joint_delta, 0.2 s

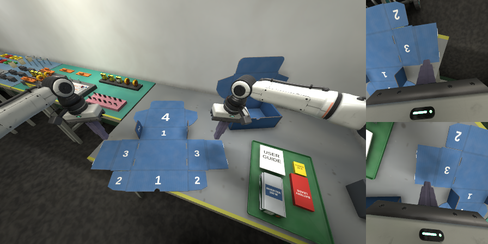R joints 81 36 -93 84 88 -75 49, 520 -156 71, 1 14 -99, 1 99 14, 0. L joints 62 52 -62 78 80 -88 21, 521 350 71, 1 -14 -99, 0 99 -14, 0. Torso joints 392. Base. Head 0 47. Camera 150 0 561, 68 0 -73, -1 -100 0

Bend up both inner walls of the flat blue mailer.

R493555476576459486531500 L466561493560473514506500 B500500500
